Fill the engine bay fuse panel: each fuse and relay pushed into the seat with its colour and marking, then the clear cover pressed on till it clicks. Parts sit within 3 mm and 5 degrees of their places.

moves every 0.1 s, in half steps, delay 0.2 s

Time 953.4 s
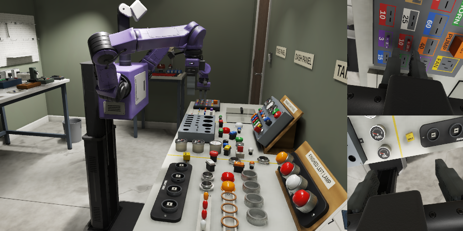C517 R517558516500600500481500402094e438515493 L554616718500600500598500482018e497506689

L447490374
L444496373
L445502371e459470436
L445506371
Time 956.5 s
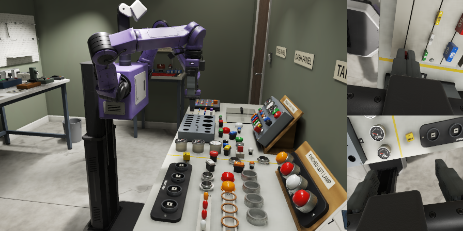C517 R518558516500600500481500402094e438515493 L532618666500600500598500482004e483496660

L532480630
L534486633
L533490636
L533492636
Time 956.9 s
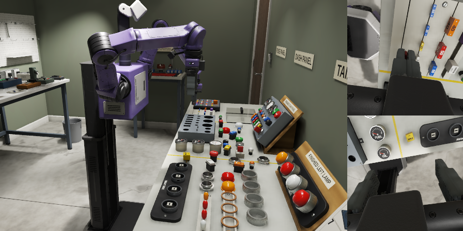C517 R518558516500600500481500402094e438515493 L537612683500600499598500482004e482495668

L533498636e529524575
L534502638
L534506638
L534510638
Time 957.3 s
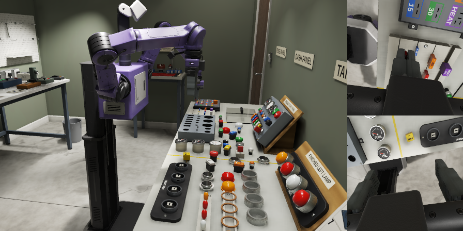C517 R517558516500600500481500402094e438515493 L543611707500600499598500481004e487498682

L533512634
L530520620
L525526602
L516534569
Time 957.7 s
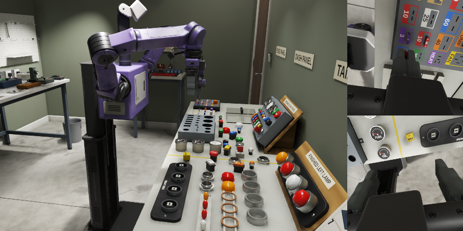C517 R517558516500600500481500402094e438515493 L548613727500600499598500481004e492505694

L508536537
L503528514
hold
hold
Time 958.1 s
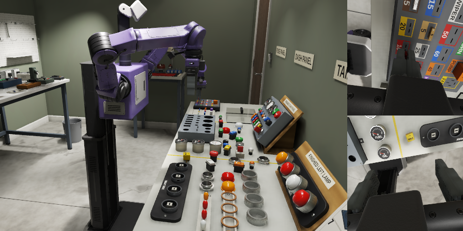C517 R518558516500600500481500402094e438515493 L550618736500600500598500482004e496510699

hold
hold
L500504500
L500508500
L502512499
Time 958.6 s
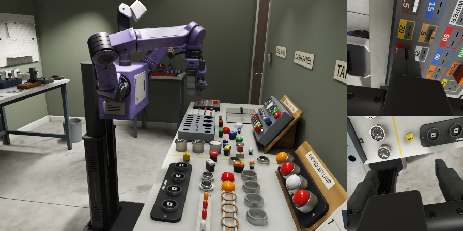C517 R517558516500600500481500402094e438515493 L550619736500600500598500482004e496510699

L500514500
L500516500
L500520500
L500524500
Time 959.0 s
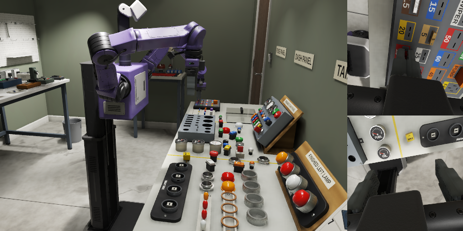C517 R517558516500600500481500402094e438515493 L550620736500600500598500481004e497511700

L500530500
L500534500
L500538500
L500536500
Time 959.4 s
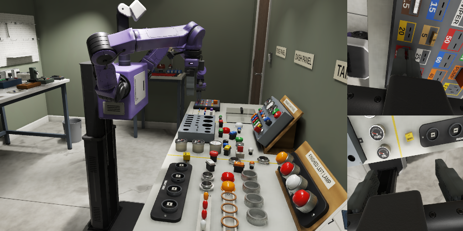C517 R517558515500600500481500402094e438515493 L550621736501600501598499481004e498512700

L500530500
L500514500
L500500500
L500496500
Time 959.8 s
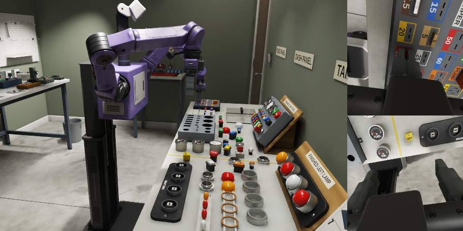C517 R517558515500600500481501402094e438515493 L550622736501600501598499482004e498512700

hold
hold
hold
hold
L502498499500500500514
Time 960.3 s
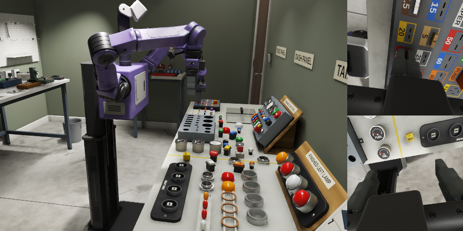C517 R518558516500600500481500402094e438515493 L550622736500600500598500482004e498512700

hold
hold
L499498498
L500488500
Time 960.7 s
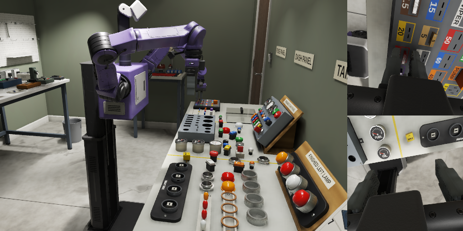C517 R517558516500600500481500402094e438515493 L550621736500600500598500481018e498512700

L498474496
L498464474
L495462444e479466468
L494468412
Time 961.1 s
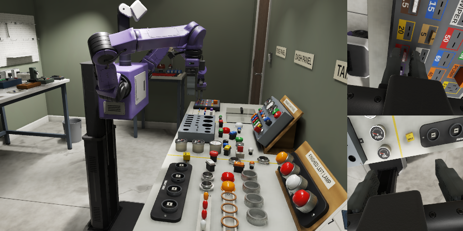C517 R518558516500600500481500402094e438515493 L550619735500600500598500482018e496510699

L492478391
L492490378
L492500373
L492510373
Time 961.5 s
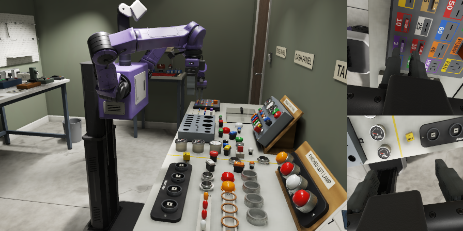C517 R517558516500600500481500402094e438515493 L549614720500600500598500481018e494504690

L492520378
L492536400
L495552426
L496556459
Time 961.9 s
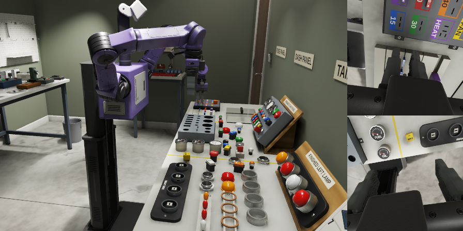C517 R517558516500600500481500402094e438515493 L548617701500600501598500482018e494501680

L499552480
L499536494
hold
hold
